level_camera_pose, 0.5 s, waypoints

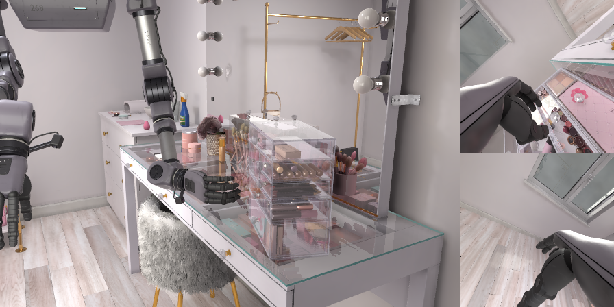R -409 320 704, 0 100 0, 17 0 -99, 96, tips 15 -12 123, 26 105 124, 5 106 125, -16 106 122, -40 102 103. L 9 362 1039, 99 -1 15, -15 -10 98, 36, tips 15 -21 124, 23 -72 125, 5 -73 126, -13 -73 122, -34 -73 109. Base. Camera 1303, 0 24 97, 100 0 0
R398580426500600500517500401096t500500500i500500500m500500500r500500500l500500500 L502591510599499515485490598036t500500500i500500500m500500500r500500500l500500500 B500500500

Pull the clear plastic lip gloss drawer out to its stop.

L514595511599500516484490598025t500493500i500506500m500507500r500508500l502507500
